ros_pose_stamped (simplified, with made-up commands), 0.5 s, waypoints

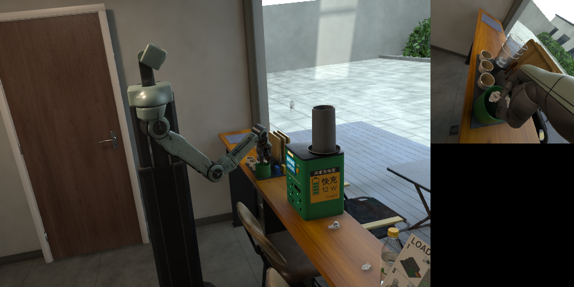R -216 594 92, 1 0 -100, -87 50 -1, 0, tips 21 45 129, 26 62 131, 8 54 76, -13 52 68. Base. Camera 1700 18 881, -94 15 -31, 19 98 -11
pose: {position: {x: -0.2164, y: 0.5943, z: 0.0918}, orientation: {x: -0.501, y: 0.865, z: -0.001, w: 0.002}}
gripper: {position: 0.0000}
thumb: {thumb_x: 0.0214, thumb_y: 0.0445, thumb_z: 0.1287}
index: {index_x: 0.0260, index_y: 0.0617, index_z: 0.1309}
middle: {middle_x: 0.0080, middle_y: 0.0537, middle_z: 0.0760}
ring: {ring_x: -0.0134, ring_y: 0.0521, ring_z: 0.0677}
base: {forward: 0.0000, left: 0.0000, turn_left: 0.000}

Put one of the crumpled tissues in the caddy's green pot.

pose: {position: {x: -0.2162, y: 0.5945, z: 0.0813}, orientation: {x: -0.500, y: 0.866, z: 0.001, w: 0.002}}
thumb: {thumb_x: 0.0228, thumb_y: 0.0494, thumb_z: 0.1261}
index: {index_x: 0.0264, index_y: 0.0578, index_z: 0.1274}
middle: {middle_x: 0.0080, middle_y: 0.0537, middle_z: 0.0774}
ring: {ring_x: -0.0134, ring_y: 0.0512, ring_z: 0.0687}
